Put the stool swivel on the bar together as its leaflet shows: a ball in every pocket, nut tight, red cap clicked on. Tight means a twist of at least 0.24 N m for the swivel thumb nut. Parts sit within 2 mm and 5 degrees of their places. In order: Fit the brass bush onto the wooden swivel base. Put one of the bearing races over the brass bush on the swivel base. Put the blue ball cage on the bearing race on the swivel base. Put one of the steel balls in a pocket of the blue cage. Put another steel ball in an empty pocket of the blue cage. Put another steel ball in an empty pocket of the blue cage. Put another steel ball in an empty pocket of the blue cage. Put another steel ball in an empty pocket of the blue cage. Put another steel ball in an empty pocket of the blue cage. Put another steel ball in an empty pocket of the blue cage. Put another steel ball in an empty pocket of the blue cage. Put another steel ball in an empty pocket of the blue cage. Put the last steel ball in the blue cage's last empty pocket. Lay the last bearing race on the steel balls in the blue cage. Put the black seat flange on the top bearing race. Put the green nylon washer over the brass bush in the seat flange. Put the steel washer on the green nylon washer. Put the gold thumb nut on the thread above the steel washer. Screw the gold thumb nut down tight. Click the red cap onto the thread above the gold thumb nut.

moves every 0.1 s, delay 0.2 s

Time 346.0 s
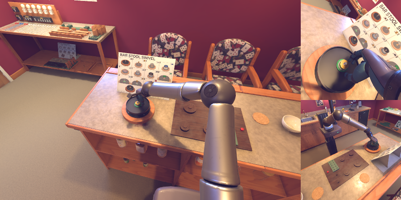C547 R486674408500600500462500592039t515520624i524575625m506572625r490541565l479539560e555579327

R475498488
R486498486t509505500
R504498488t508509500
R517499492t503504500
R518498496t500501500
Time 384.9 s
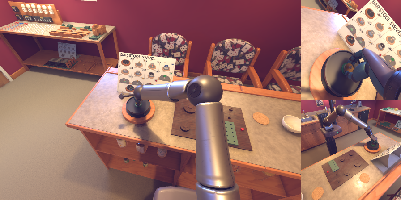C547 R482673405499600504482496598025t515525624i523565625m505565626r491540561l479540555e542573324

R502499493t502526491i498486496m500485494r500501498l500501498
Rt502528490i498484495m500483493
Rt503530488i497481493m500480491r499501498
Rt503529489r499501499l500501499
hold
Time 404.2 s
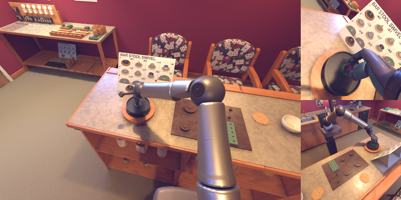C547 R481671406499600502480498598008t516533624i524554624m506558624r490543556l478542551e544574325

R501502499
R501499500
R501497500
R501495500
R501495499
hold
Rt500526490i498491496m500488494
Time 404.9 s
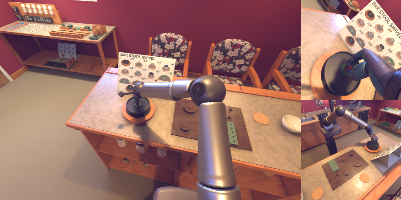C547 R481670405500600502480498598008t516533623i524555624m505558624r490543556l478542551e545573325

R501496500
hold
R501496500
hold
Rt499520492i498493497m500491495
Rt500507498i499498499m500497499
Rt500499500i500501500m500501500
Rt500497500i500503500m500503500
Rt500496500i500505500m500505500
Rt499485499i500519500m500517500r500498504l500498504
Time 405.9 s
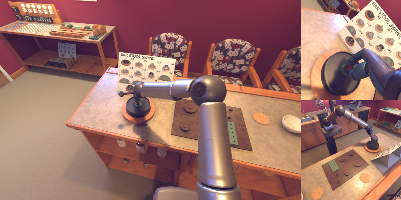C547 R481670405500600502480498598011t516532624i524556625m506559625r490543556l478542551e545573324

Rt499482500i500518501r500499503l500499503
Rt499489500r500498507l501498506
Rt500497500r500500504l501500503
Rt500502500r500500504l500500503
R501497498r500500502l500500502
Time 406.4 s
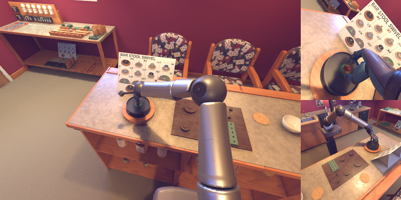C547 R481669405500600502480498598046t515515624i524575625m506576625r490541560l478540554e545573324

R501487498i500501500r500500502
R501475498
R502463497r500499501l500500501
R503457493r500499501
R505457486
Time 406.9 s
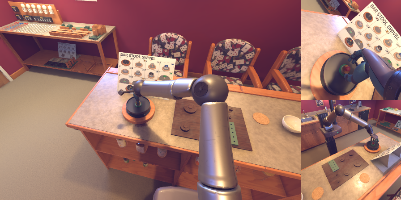C547 R481666405500600502480498598045t515516624i524577625m506577625r490541564l478540558e546571323

R508460479r500500501e510473478
R512465469l501499501
R514467462
R516470457
R516473458
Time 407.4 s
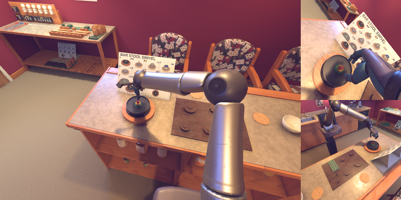C547 R484648399499600502480498598045t515517624i524577625m506577625r490540566l478539559e551560314

R513479465
R510484474
R506491485
hold
hold
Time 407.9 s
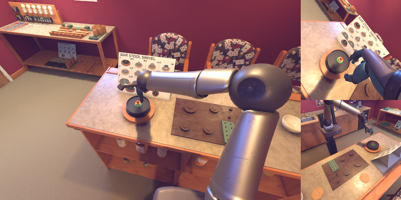C547 R489638383499600502480498598045t515517624i524577625m506577625r490540566l479539560e556548300

R501499499
hold
hold
hold
hold
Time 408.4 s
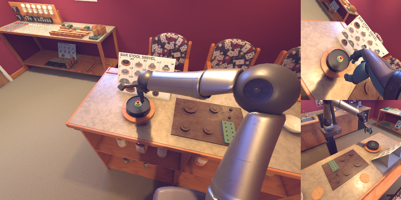C547 R490637382500600502480498598045t515517624i524577625m506577625r490540566l479539560e556547299

hold
hold
hold
hold
hold
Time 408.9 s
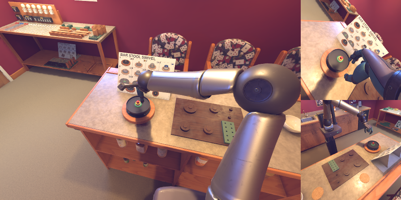C547 R490637382500600502480498598045t515517624i524577625m506577625r490540566l479539560e556547299

done
